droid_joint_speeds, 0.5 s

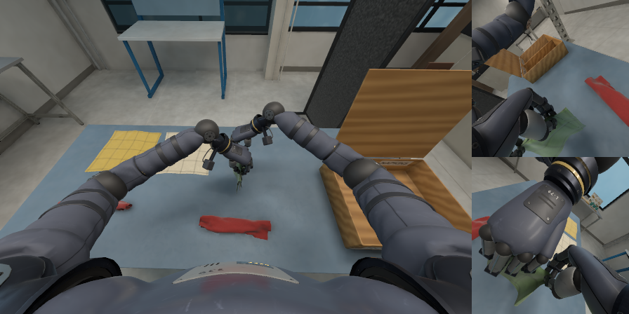R joints 55 24 -60 83 79 -69 -40, 541 -20 181, 0 0 -100, 9 100 0, 1, tips 16 42 121, 21 58 124, 4 58 124, -13 55 122, -28 56 109. L joints 48 25 -62 102 74 -72 -33, 436 -17 182, 0 0 -100, 9 100 0, 0, tips 16 -42 122, 21 -57 125, 4 -57 124, -12 -53 122, -27 -54 109. Torso joints 833. Base. Head 0 54. Camera 123 1 715, 58 0 -81, 0 -100 0

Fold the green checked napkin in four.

[0.05, -0.20, -0.05, -0.12, -0.01, -0.04, -0.04, 1.00, 0.000, 0.000, 0.000, 0.000, 0.000, 0.000, 0.000, 0.000, 0.000, 0.000, 0.000, 0.000, 0.000, 0.000, 0.000, -0.08, 0.20, 0.07, 0.16, 0.00, 0.04, 0.08, 1.00, 0.000, 0.000, 0.000, 0.000, 0.000, 0.000, 0.000, 0.000, 0.000, 0.000, 0.000, 0.000, 0.000, 0.000, 0.000, 0.000, 0.000, 0.000, 0.000, 0.00, 0.00]
